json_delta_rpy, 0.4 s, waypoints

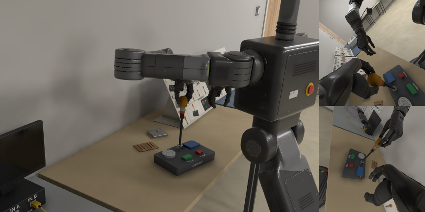R 320 -99 223, 0 0 -100, 39 92 0, 40, tips 15 19 124, 24 74 125, 6 74 126, -10 40 66, -21 39 59. L 350 105 277, 2 -5 -100, -4 100 -5, 31, tips 15 -23 124, 23 -69 125, 6 -69 125, -10 -43 56, -22 -42 51. Base. Camera -694 1148 799, 70 -62 -35, -65 -76 5

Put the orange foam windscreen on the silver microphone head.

{"right": {"position": {"x": 0.0, "y": -0.1, "z": 0.0}, "thumb": {"thumb_x": -0.1, "thumb_y": -0.7, "thumb_z": 0.0}, "index": {"index_x": 0.0, "index_y": 0.1, "index_z": 0.0}, "middle": {"middle_x": 0.0, "middle_y": 0.1, "middle_z": 0.0}, "ring": {"ring_x": 0.0, "ring_y": 0.0, "ring_z": -0.6}, "little": {"little_x": 0.7, "little_y": 0.0, "little_z": -0.6}}, "left": {"position": {"x": 0.0, "y": -0.3, "z": -17.4}, "grip": 0.17, "thumb": {"thumb_x": 1.0, "thumb_y": -11.0, "thumb_z": -2.3}, "index": {"index_x": -0.8, "index_y": 6.3, "index_z": -1.4}, "middle": {"middle_x": -0.1, "middle_y": 4.8, "middle_z": -1.6}, "ring": {"ring_x": 0.3, "ring_y": 0.2, "ring_z": 0.3}, "little": {"little_x": 0.6, "little_y": 0.4, "little_z": 0.2}}, "base": {"forward": 0.1, "left": 0.0, "turn_left": 0.0}}
